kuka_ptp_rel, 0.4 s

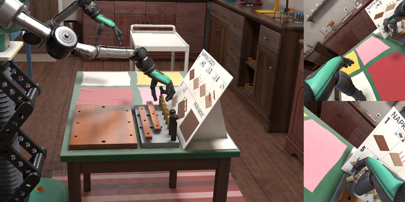R joints 55 3 -53 41 18 -50 40, 639 -59 820, 1 0 -100, 100 -1 1, 34, tips 15 22 125, 24 71 125, 6 71 125, -10 40 66, -21 39 60. L joints 7 34 -1 128 28 -90 21, 419 264 990, 1 0 -100, -100 0 -1, 96, tips 15 12 123, 21 -106 124, 4 -106 125, -13 -107 122, -28 -104 102. Torso joints 326. Base. Camera 385 -1682 1406, 12 93 -34, 99 -12 3

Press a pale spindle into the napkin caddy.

R: GRIP(17.9)
R: SET_thumb({thumb_x 0.0, thumb_y 10.1, thumb_z 0.0})
R: SET_index({index_x 0.0, index_y -7.1, index_z 0.0})
R: SET_middle({middle_x 0.0, middle_y -8.6, middle_z 0.4})
